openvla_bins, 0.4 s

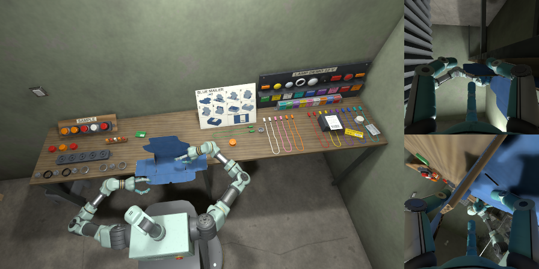R -152 155 1519, -85 30 44, 10 90 -43, 84, tips 0 -51 146, 42 24 147, -44 26 147. L -363 330 1498, 92 4 38, -33 -41 85, 61, tips 0 39 146, 34 -19 146, -33 -19 147. Base. Camera 2238, -10 -54 -83

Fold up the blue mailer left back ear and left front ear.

128 128 128 128 128 128 203 128 127 128 128 128 128 128 128 128 131 112 104 126 119 134 111 128 128 128 128 128 128 128 128 128 128 128 128
